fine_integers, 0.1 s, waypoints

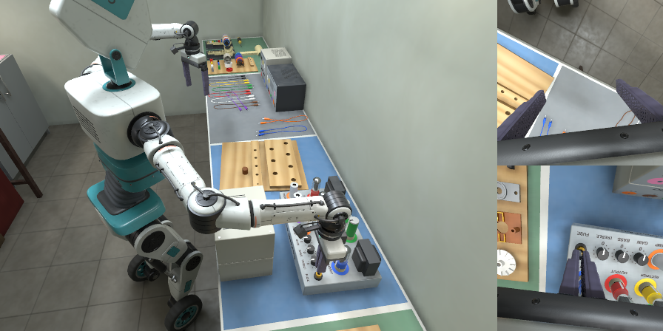R 223 -739 119, 1 0 -100, 61 79 0, 5. L 480 177 283, 0 0 -100, 0 100 0, 128. Base. Camera -259 -953 916, 52 56 -64, 72 -69 -1
22336,-73883,11869,10046,29706,13,507,47956,17703,28265,-14,31405,-2,12800,0,0,0

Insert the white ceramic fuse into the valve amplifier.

22451,-73794,11076,10046,29704,22,0,47960,17696,28259,-11,31407,0,12800,0,2,-1
